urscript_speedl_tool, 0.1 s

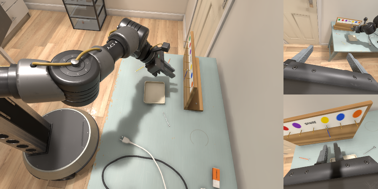R 129 533 459, 74 67 -5, -6 -2 -100, 20. L -225 312 848, 74 62 -26, -33 0 -95, 110. Base. Camera 642, 0 84 55, 100 0 0

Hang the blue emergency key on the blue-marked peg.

speedl(in_tool([0.014, -0.010, 0.033, -0.07, 0.04, 0.01]), a=5) # right
rq_move(208) # right
speedl(in_tool([0.000, 0.000, 0.000, 0.00, 0.00, 0.00]), a=5) # left
rq_move(0) # left
set_base([0.000, 0.000, 0.00])
